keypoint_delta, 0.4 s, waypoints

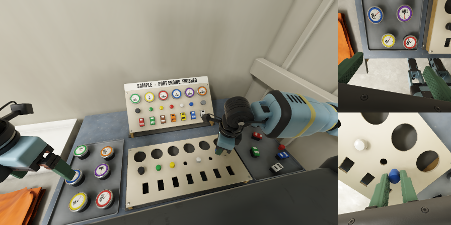R 201 461 268, 1 100 1, 40 -1 92, 20. L -295 312 117, 0 100 0, 100 0 -4, 110. Base. Head -11 44. Camera 1433, 0 69 72, 100 0 0

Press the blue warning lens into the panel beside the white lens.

R476519491505499509495500487 L500501501501499499501499499 B499500500 E500500
